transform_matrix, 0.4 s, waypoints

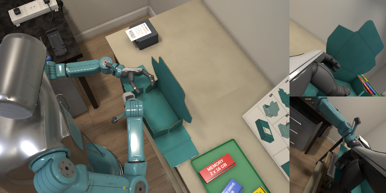R 389 21 55, 0 0 -100, 23 97 0, 48, tips 15 15 124, 21 78 125, 5 78 126. L 490 70 83, 2 -100 -9, -100 -2 0, 57, tips 15 -11 125, 21 -82 125, 5 -83 125. Base. Camera 267 -524 1209, 16 44 -89, 90 -44 -6
right matrix: -0.972 0.235 0.001 0.389 0.235 0.972 0.001 0.021 -0.001 0.002 -1.000 0.055; gripper: 0.048; thumb: 0.015 0.015 0.124; index: 0.021 0.078 0.125; middle: 0.005 0.078 0.126
left matrix: 0.002 -1.000 0.024 0.490 -0.087 -0.024 -0.996 0.070 0.996 0.000 -0.087 0.083; gripper: 0.057; thumb: 0.015 -0.011 0.125; index: 0.021 -0.082 0.125; middle: 0.005 -0.083 0.125
base: 0.000 0.000 0.000

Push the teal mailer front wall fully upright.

right matrix: -0.971 0.237 0.003 0.391 0.237 0.971 0.002 0.021 -0.002 0.003 -1.000 0.055; middle: 0.004 0.079 0.126
left matrix: -0.103 -0.994 0.034 0.490 -0.090 -0.024 -0.996 0.060 0.991 -0.106 -0.087 0.072; index: 0.021 -0.083 0.125; middle: 0.003 -0.084 0.126
